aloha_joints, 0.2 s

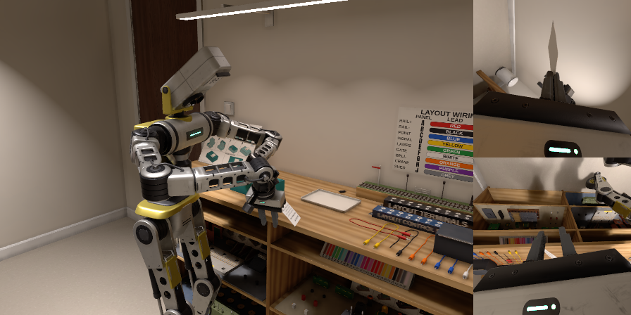R joints 78 48 -78 92 98 -77 -48, 483 -166 151, 0 38 -93, -100 0 0, 28. L joints 68 38 -93 124 5 -47 3, 452 -24 177, 68 -62 -39, 50 2 86, 0. Torso joints 472. Base. Camera 851 -1153 647, -42 87 -26, 90 44 -1
[1.186, 0.670, -1.615, 2.168, 0.083, -0.821, 0.056, 0.00, 1.354, 0.830, -1.368, 1.613, 1.707, -1.351, -0.832, 0.26, 0.472, 0.000, 0.000, 0.000]

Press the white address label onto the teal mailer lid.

[1.186, 0.671, -1.615, 2.168, 0.083, -0.819, 0.056, 0.00, 1.354, 0.830, -1.368, 1.613, 1.706, -1.351, -0.832, 0.26, 0.472, 0.000, 0.000, 0.110]
